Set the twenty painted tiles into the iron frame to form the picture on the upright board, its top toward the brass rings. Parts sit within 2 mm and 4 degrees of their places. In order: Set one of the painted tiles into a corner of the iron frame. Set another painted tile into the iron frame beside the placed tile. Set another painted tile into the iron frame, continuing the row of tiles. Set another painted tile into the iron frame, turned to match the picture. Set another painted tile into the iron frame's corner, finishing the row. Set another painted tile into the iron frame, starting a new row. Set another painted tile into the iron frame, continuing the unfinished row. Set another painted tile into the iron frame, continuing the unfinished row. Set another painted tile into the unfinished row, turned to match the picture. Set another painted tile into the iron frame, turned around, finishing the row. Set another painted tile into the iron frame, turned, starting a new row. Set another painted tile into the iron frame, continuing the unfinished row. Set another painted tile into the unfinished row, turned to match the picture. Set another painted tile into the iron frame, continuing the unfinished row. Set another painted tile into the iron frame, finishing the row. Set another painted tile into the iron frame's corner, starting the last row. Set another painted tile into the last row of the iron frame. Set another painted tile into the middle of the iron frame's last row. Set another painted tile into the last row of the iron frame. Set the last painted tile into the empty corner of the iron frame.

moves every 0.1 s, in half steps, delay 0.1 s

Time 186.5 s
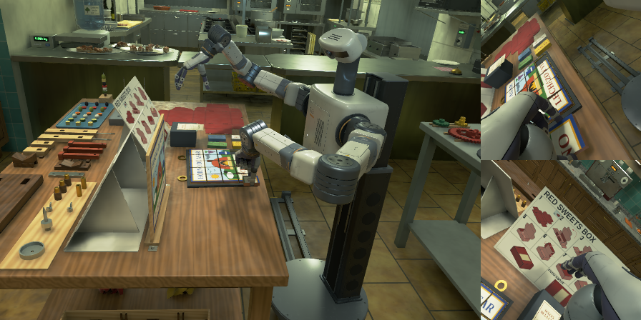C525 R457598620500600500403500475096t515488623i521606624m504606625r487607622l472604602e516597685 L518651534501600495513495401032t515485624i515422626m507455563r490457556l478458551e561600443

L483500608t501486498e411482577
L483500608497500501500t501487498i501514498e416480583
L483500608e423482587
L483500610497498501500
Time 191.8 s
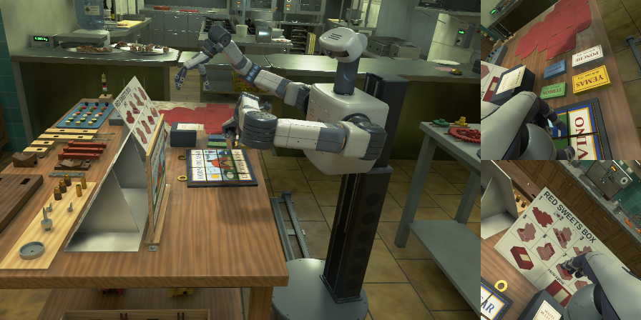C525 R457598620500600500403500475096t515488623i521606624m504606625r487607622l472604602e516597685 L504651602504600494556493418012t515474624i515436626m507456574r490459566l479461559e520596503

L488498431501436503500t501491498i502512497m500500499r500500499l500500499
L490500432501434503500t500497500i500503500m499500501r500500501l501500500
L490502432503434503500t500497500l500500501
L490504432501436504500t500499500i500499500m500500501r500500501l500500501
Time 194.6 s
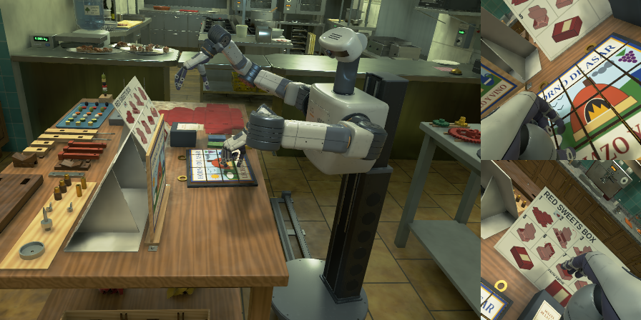C525 R457598620500600500403500475096t515488623i521606624m504606625r487607622l472604602e516597685 L502657568500600500599500516020t515477625i515428626m506456574r490460566l479461559e524592490

L457446503500504500500i501498500
L436446505500506500500
L422448507500506500500e503478503
L417446510500506500500e501480511
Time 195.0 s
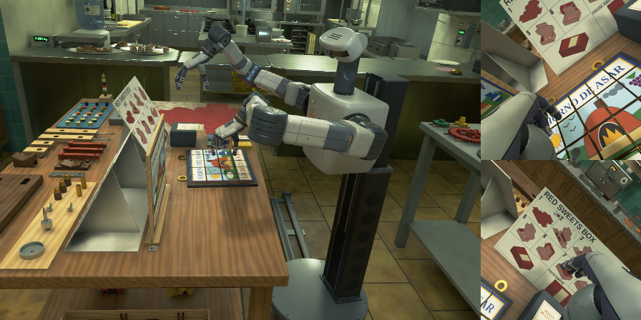C525 R457598620500600500403500475096t515488623i521606624m504606625r487607622l472604602e516597685 L491644569500600500599500513041t515492624i515414625m506456574r490460566l479461559e525588490

L415446511500506500500e499482516
L417446510500506500500e498484520
L435446507501506503500e500480519
L459450504
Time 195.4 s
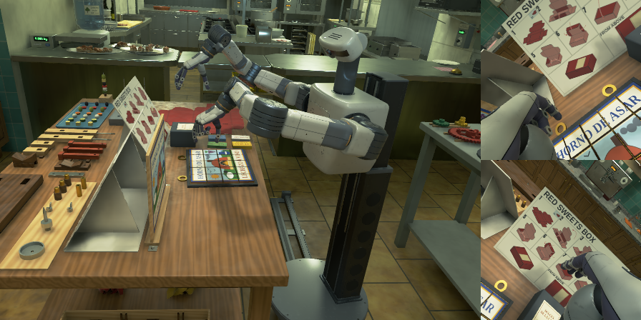C525 R457598620500600500403500475096t515488623i521606624m504606625r487607622l472604602e516596685 L474633571501600500600499509041t515492624i515414625m506456574r490460566l479461559e525584493

L482468503
hold
L500500500500500500500
hold
hold
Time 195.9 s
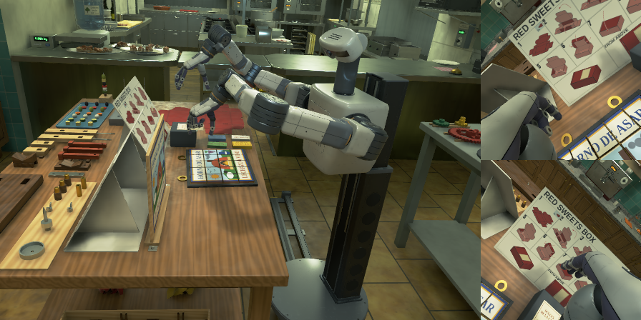C525 R457598620500600500403500475096t515488623i521606624m504606625r487607622l472604602e516597685 L471627572500600500600500507041t515492624i515414625m506456574r490460566l479461559e525581495

hold
L500500500
hold
hold
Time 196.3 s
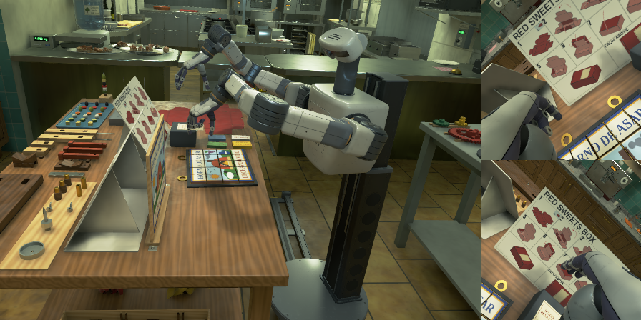C525 R457598620500600500403500475096t515488623i521606624m504606625r487607622l472604602e516597685 L471627572500600500600500508041t515492624i515414625m506456574r490460566l479461559e525581495

hold
hold
hold
hold
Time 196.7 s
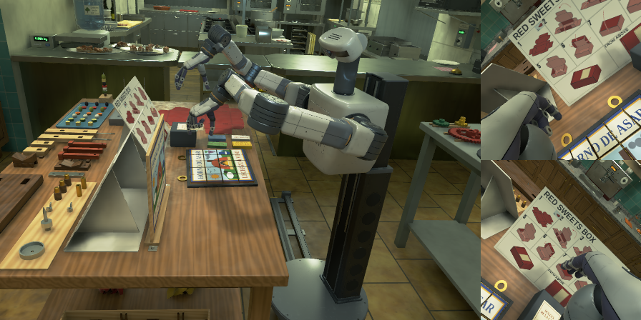C525 R457598620500600500403500475096t515488623i521606624m504606625r487607622l472604602e516597685 L471627572500600500600500508041t515492624i515414625m506456574r490460566l479461559e525581495

done
